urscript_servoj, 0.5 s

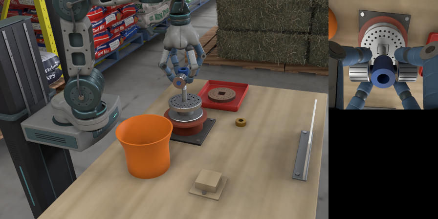R joints 29 -53 -3 97 -2 86 -21, 488 50 202, 0 0 -100, 67 74 1, 55, tips 0 -37 156, 37 0 157, 0 37 157, -37 0 157. Torso joints 552. Base. Camera 826 -833 605, -37 79 -48, 92 38 -8
servoj([0.5047, -0.9270, -0.0581, 1.6995, -0.0367, 1.4944, -0.3742])
rq_move(168)
set_thumb([0.000, -0.037, 0.156])
set_index([0.037, 0.000, 0.157])
set_middle([0.000, 0.037, 0.157])
set_ring([-0.037, 0.000, 0.157])
set_torso([0.552])
set_base([0.000, 0.000, 0.0000])

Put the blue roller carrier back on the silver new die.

servoj([0.5120, -0.9348, -0.0597, 1.7356, -0.0358, 1.4608, -0.3747])
rq_move(191)
set_thumb([0.000, -0.008, 0.143])
set_index([-0.005, 0.000, 0.133])
set_middle([0.000, -0.005, 0.133])
set_ring([0.007, 0.000, 0.131])
set_base([0.000, 0.000, -0.0001])
